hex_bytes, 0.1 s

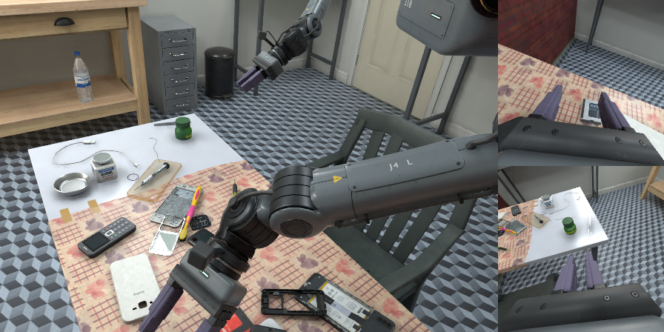R 9 458 1126, -74 57 -36, -43 0 90, 20. L -86 500 296, -54 62 -57, -72 0 69, 68. Base. Camera 579, 3 56 83, 100 -5 0

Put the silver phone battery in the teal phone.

800800800800800800C958008008008008008004798038047C7
